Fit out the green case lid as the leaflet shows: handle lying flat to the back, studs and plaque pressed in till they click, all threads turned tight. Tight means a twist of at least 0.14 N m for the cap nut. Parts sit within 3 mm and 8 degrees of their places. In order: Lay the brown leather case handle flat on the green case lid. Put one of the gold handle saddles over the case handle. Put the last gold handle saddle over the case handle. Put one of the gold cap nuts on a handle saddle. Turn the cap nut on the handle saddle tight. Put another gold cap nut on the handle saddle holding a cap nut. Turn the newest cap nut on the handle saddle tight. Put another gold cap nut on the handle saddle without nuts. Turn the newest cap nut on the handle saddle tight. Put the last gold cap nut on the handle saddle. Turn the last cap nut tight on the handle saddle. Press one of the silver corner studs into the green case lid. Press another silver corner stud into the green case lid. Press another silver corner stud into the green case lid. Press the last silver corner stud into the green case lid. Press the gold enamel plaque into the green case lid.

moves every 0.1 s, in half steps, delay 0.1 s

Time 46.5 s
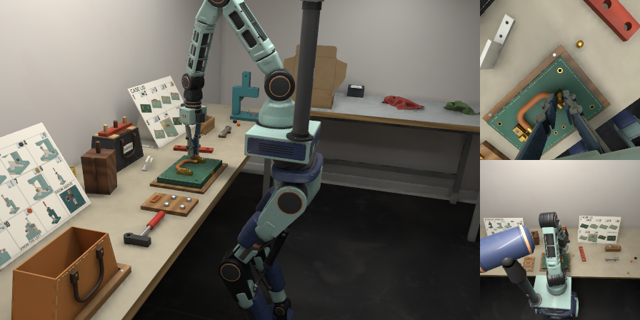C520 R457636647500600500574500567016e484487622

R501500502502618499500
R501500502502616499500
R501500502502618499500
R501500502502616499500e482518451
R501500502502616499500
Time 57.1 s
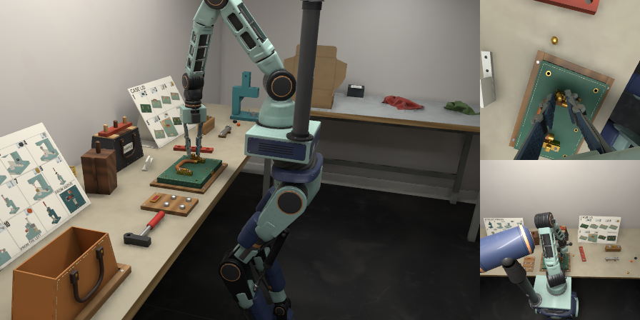C520 R457636647500600500590500544024e483488617

R500500500500382500500e512494527
R500500500500384500500
R500500500500384500500
R500500500500382500500
R500500500500382500500
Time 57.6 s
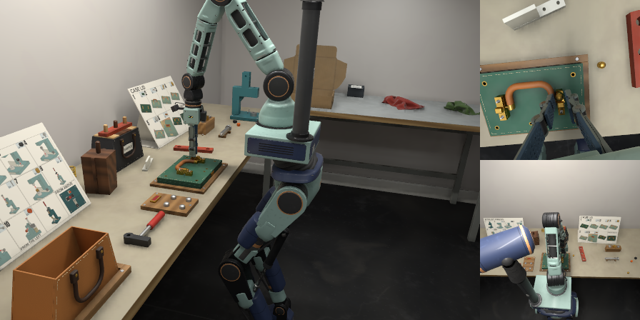C520 R457636647500600501499499600024e486486626

R500500500499384498500
R500500500497384499500
R500500500498384501500
R502500499499384503500
R502500499500384500500
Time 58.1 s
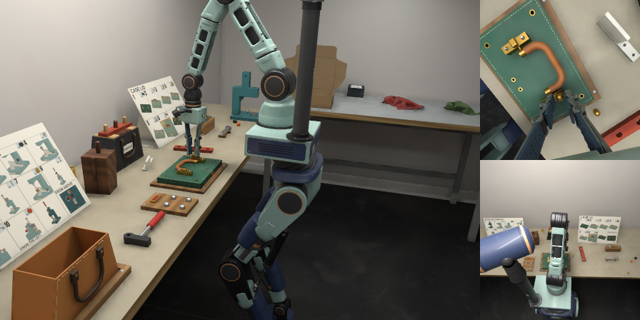C520 R457636648500600500409500542024e490486637

R500500500500384500500e508502527
R498502501500384500500
R500502500498384501500
R500502500498392501500
R500502500501432502500
